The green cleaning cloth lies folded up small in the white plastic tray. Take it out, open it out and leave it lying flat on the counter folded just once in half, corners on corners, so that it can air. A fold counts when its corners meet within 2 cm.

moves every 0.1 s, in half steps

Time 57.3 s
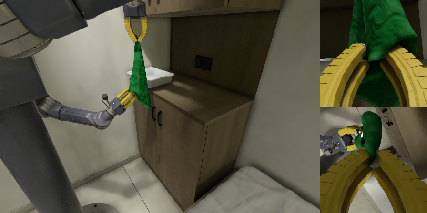C528 R476519454500598517600500501000e529461376 L466582454572444541549500413017e339602446

L499500498
hold
hold
hold
hold
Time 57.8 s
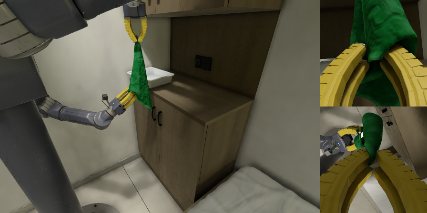C528 R476519454500598517600500501000e529461376 L466582454572444541549500413017e339602446

hold
hold
hold
hold
hold
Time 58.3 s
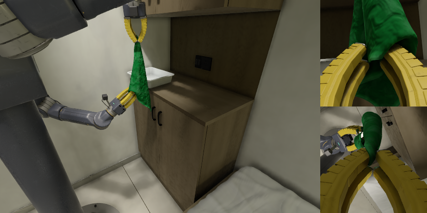C528 R476519454500598517600500501000e529461376 L466582454572444541549500413017e339602446

hold
L497500499498500505500
L493502499493500509494
L490502498492500512500
L492502497494500511500
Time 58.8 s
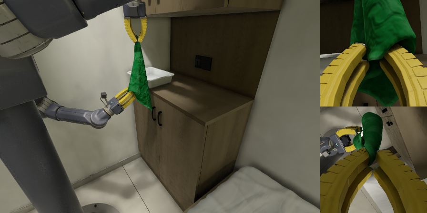C528 R476519454500598517600500501000e529461376 L464583454576451543549500413017e336602445

hold
L499500498499500503500
hold
L500500500500500500493
L500500500500500500493
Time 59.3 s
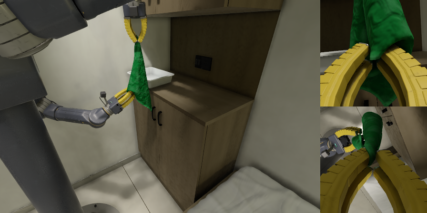C528 R476519454500598517600500501000e529461376 L464583453577453543549500413005e334602445

hold
hold
hold
hold
hold
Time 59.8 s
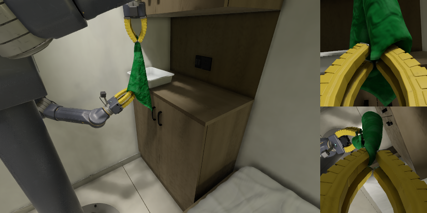C528 R476519454500598517600500501000e529461376 L464583453577453543549500413004e334602445

hold
hold
hold
hold
hold
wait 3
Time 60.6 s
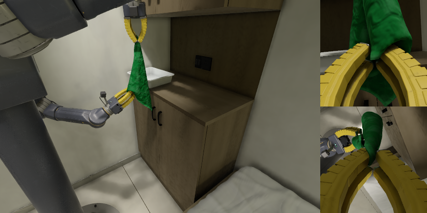C528 R476519454500598517600500501000e529461376 L464583453577453543549500413004e334602445

hold
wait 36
R503500497 L500498500499500503500
R505502491500502500500 L500498500497500503500
R510502483500504500500 L500498500495502509500
R516504476502506499500 L500496500493502514500
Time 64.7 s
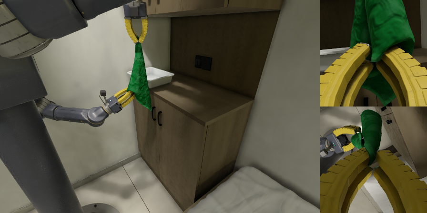C528 R478520451500598518600500499000e530461374 L464582453579458544548500413004e333602445

R523506466502508499500 L499492503490502517500
R528510458502508499500 L502492504489502520500
R533512451503510501500 L502488504487502525500
R539516444503512501500 L502484506484502529500
R544518440502512499500 L505480507483502531500
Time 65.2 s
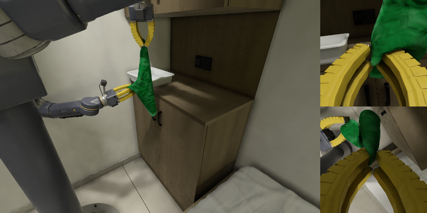C528 R486523439502598520599500489000e536465359 L464579454587482546547500412004e329603443

R547522441502512499500 L508478509484504533500
R549526442502512499500 L512474512484504533500
R549528442502514499500 L516472513484504533500
R548532445502514499500 L520468511484504533500
R549534446502512499500 L522466510482504534500
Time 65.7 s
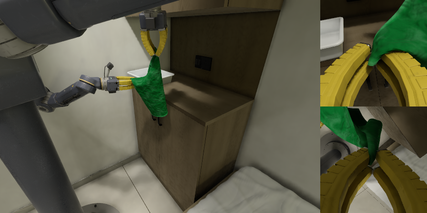C528 R499530423505597522597500478000e540473338 L468571458589515543544500410004e339598455

R549536451502512499500 L524464511482502534500
R548538454502512499500e501530432 L527462508484502533500
R545540459502514499500 L530460504484504535500
R543538462502514499500 L534458503484504535500
R540538466504512498500 L535460500484504535500
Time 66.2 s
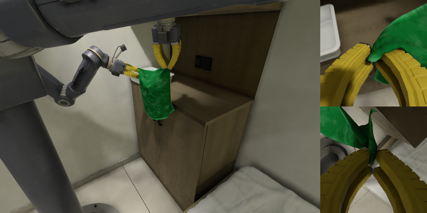C528 R511541412508597523594500466000e541483320 L476560460580548536541501409004e365591459

R539536468503512497500 L536462498484502533500
R534530472501512497500 L533466495487502530500
R530526478502510499500 L529470496489502526500
R522520484502508499500 L523476497492502521500
R518516486502506499500 L518482497494500516500
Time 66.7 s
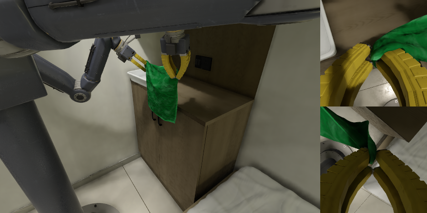C528 R519548405511596524591500458000e539489309 L484552458567569528538500408004e393582452

R511510491 L510488498496500511500e537480489
R507506495502502499500 L506492499499500507500e519482505
R502504499 L503498501e508490508
L502500499498500501500
L500500500500500500495
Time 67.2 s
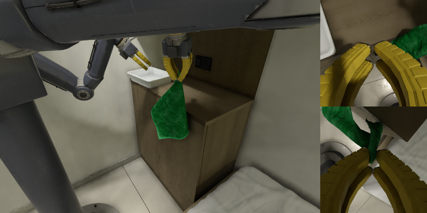C528 R520549404512596525590500457000e539490307 L485551458564572526538500407004e398578452

L500500500500500500500
L500500500
hold
hold
hold
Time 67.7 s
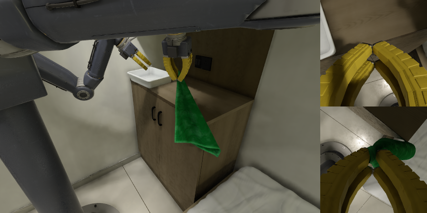C528 R520549404512596525590500457000e539490307 L485551458564572526538500407000e398578452

hold
hold
hold
hold
hold
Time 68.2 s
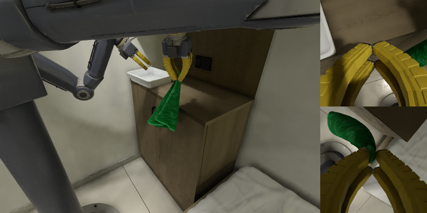C528 R520549404512596525590500457000e539490307 L485551458564572526538500407000e398578452

hold
hold
hold
hold
hold
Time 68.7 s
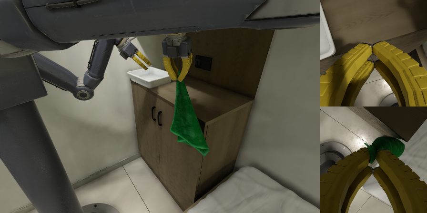C528 R520549404512596525590500457000e539490307 L485551458564572526538500407000e398578452

hold
hold
hold
hold
hold
